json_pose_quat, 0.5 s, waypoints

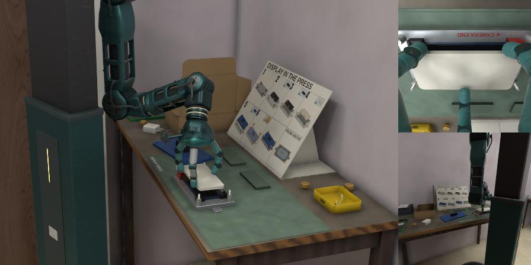R 138 -271 61, 6 -2 -100, 80 59 3, 100, tips 0 -64 152, 56 32 152, -40 23 154. Base. Camera -915 -1381 731, 65 68 -34, 73 -68 2
{"arm": {"position": [0.138, -0.271, 0.061], "rotation": [0.032, 0.451, 0.892, 0.003], "gripper": 0.100, "thumb": [0.000, -0.064, 0.152], "index": [0.056, 0.032, 0.152], "middle": [-0.040, 0.023, 0.154]}, "base": [0.000, 0.000, 0.000]}

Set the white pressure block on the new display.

{"arm": {"position": [0.138, -0.271, 0.044], "rotation": [0.047, 0.450, 0.892, 0.003], "gripper": 0.085, "thumb": [0.000, -0.062, 0.152], "index": [0.051, 0.031, 0.153], "middle": [-0.029, 0.017, 0.152]}}
